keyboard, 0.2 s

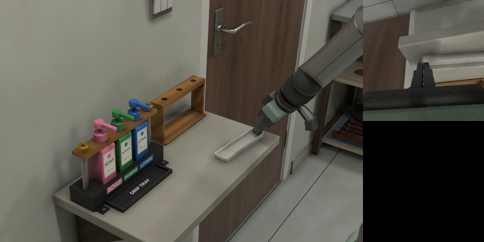R 223 719 1218, -42 83 36, -66 0 -76, 2. Camera 742, 1 50 87, 100 -2 0

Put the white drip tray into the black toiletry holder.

> a1 r15 x2
